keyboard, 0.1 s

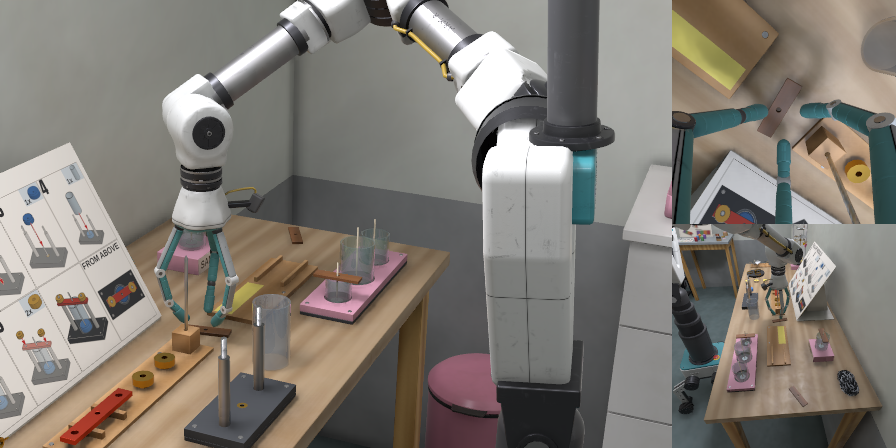R -179 719 1479, 0 100 0, -20 0 -98, 39, tips 0 -26 199, 23 13 200, -23 13 199. Base. Camera 755, 1 36 93, 100 -3 0

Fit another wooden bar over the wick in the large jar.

> f5
